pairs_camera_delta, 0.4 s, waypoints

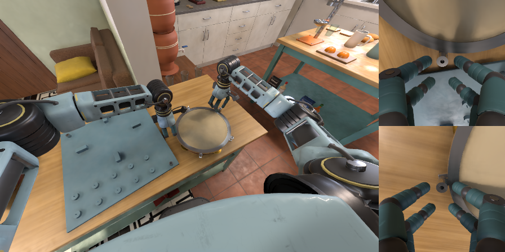R 151 -106 675, -1 58 82, -76 53 -38, 30, tips 18 -24 131, 19 22 131, -19 18 130, -19 -18 130. L -96 23 584, 0 58 81, 37 75 -54, 30, tips 19 24 130, 19 -22 130, -19 -18 131, -19 19 131. Base. Head -18 54. Camera 553, 0 -58 -82

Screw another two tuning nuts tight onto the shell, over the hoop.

R: position x=-2 y=-4 z=-8 rotation rx=+0.0 ry=-0.7 rz=-1.0 grip=+1 thumb thumb_x=+0 thumb_y=+1 thumb_z=+1 index index_x=+0 index_y=+1 index_z=+0 middle middle_x=+0 middle_y=+4 middle_z=+0 ring ring_x=+0 ring_y=-5 ring_z=+0 | L: position x=-2 y=-5 z=-10 rotation rx=-0.1 ry=-1.2 rz=-1.6 grip=+1 thumb thumb_x=-1 thumb_y=-1 thumb_z=+1 index index_x=+0 index_y=-2 index_z=+1 middle middle_x=+0 middle_y=-4 middle_z=+0 ring ring_x=+0 ring_y=+4 ring_z=+0 | base forward=+0 left=+0 turn_left=+0.0
